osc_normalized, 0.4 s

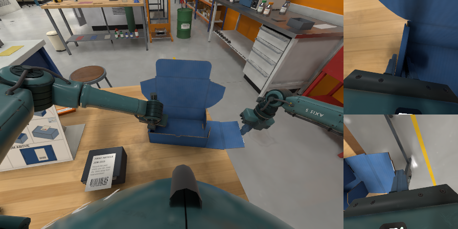R 500 -288 19, 0 23 -97, -3 -97 -23, 0. L 522 120 23, 47 16 -87, -4 -98 -20, 23. Base. Head 4 47. Camera 106 5 530, 68 5 -73, 7 -100 0

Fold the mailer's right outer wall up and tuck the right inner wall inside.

[0.009, 0.243, 0.175, 0.432, -0.036, -0.008, 1.00, 0.000, 0.000, 0.000, 0.000, 0.000, 0.000, 0.60, 0.000, -0.001, -0.001, 0.000, 0.000]
